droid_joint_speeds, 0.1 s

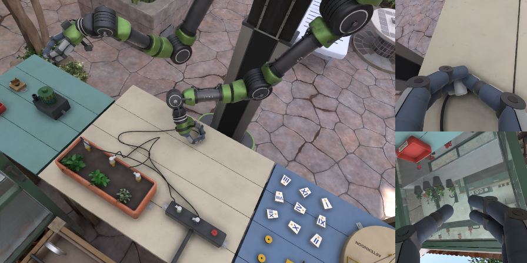R joints 30 17 113 146 74 107, 611 -578 342, 83 -33 -45, 43 89 15, 20, tips 0 -19 145, 12 18 146, -12 18 146. L joints -51 22 62 -38 -99 -142, 388 -29 18, -37 61 -70, 92 17 -34, 0, tips 0 9 143, 12 0 143, -12 -14 147. Torso joints 687. Base. Camera 1002 154 1006, -53 -18 -83, -51 85 14

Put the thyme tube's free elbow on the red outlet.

[0.00, 0.00, 0.00, 0.00, 0.00, 0.00, 0.84, 0.000, 0.000, 0.000, 0.000, 0.000, 0.000, 0.000, 0.000, 0.000, 0.00, 0.00, 0.00, 0.00, 0.00, 0.00, 1.00, 0.000, 0.000, 0.000, 0.000, 0.000, 0.000, 0.000, 0.000, 0.000, 0.000, 0.000, 0.000, 0.00]
